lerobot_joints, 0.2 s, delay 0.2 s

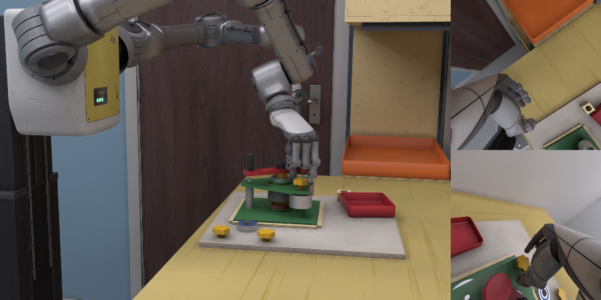R joints 115 24 -123 91 -89 72 -41, 598 -62 115, 2 -2 -100, 58 -81 2, 29, tips 13 19 134, 16 82 135, 7 47 78, -11 44 69. L joints 64 83 -59 125 99 -80 146, 544 291 188, 0 -71 -70, 0 -70 71, 34, tips 15 -26 134, 26 -76 136, 7 -75 135, -11 -43 72. Torso joints 744. Base. Camera 675 -1395 411, -18 97 -18, 98 18 0
{"right_j1.pos": 115.2, "right_j2.pos": 23.6, "right_j3.pos": -122.9, "right_j4.pos": 90.9, "right_j5.pos": -89.1, "right_j6.pos": 71.5, "right_j7.pos": -41.2, "right_grip.pos": 28, "right_thumb_x.pos": 13.3, "right_thumb_y.pos": 18.7, "right_thumb_z.pos": 134.0, "right_index_x.pos": 16.1, "right_index_y.pos": 82.0, "right_index_z.pos": 135.2, "right_middle_x.pos": 7.2, "right_middle_y.pos": 46.6, "right_middle_z.pos": 78.4, "right_ring_x.pos": -11.0, "right_ring_y.pos": 44.3, "right_ring_z.pos": 69.4, "left_j1.pos": 64.0, "left_j2.pos": 83.0, "left_j3.pos": -59.5, "left_j4.pos": 124.7, "left_j5.pos": 99.1, "left_j6.pos": -80.1, "left_j7.pos": 145.8, "left_grip.pos": 32, "left_thumb_x.pos": 14.5, "left_thumb_y.pos": -25.9, "left_thumb_z.pos": 133.8, "left_index_x.pos": 25.6, "left_index_y.pos": -76.0, "left_index_z.pos": 135.5, "left_middle_x.pos": 6.8, "left_middle_y.pos": -75.5, "left_middle_z.pos": 135.1, "left_ring_x.pos": -10.9, "left_ring_y.pos": -43.5, "left_ring_z.pos": 71.7, "t1.pos": 744.2, "forward.pos": 0.0, "left.pos": 0.0, "turn_left.pos": 0.0}

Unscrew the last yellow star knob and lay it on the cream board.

{"right_j1.pos": 107.2, "right_j2.pos": 19.3, "right_j3.pos": -122.4, "right_j4.pos": 67.4, "right_j5.pos": -62.0, "right_j6.pos": 91.7, "right_j7.pos": -17.8, "right_grip.pos": 28, "right_thumb_x.pos": 13.3, "right_thumb_y.pos": 19.6, "right_thumb_z.pos": 134.0, "right_index_x.pos": 16.1, "right_index_y.pos": 82.0, "right_index_z.pos": 135.1, "right_middle_x.pos": 6.7, "right_middle_y.pos": 47.1, "right_middle_z.pos": 79.6, "right_ring_x.pos": -11.0, "right_ring_y.pos": 43.2, "right_ring_z.pos": 71.6, "left_j1.pos": 64.1, "left_j2.pos": 83.0, "left_j3.pos": -59.4, "left_j4.pos": 124.8, "left_j5.pos": 99.1, "left_j6.pos": -80.1, "left_j7.pos": 145.8, "left_grip.pos": 33, "left_thumb_x.pos": 14.9, "left_thumb_y.pos": -26.0, "left_thumb_z.pos": 133.6, "left_index_x.pos": 25.6, "left_index_y.pos": -75.5, "left_index_z.pos": 136.2, "left_middle_x.pos": 6.6, "left_middle_y.pos": -75.8, "left_middle_z.pos": 134.9, "left_ring_x.pos": -11.6, "left_ring_y.pos": -43.5, "left_ring_z.pos": 71.3, "t1.pos": 744.3, "forward.pos": 0.2, "left.pos": 0.0, "turn_left.pos": 0.0}
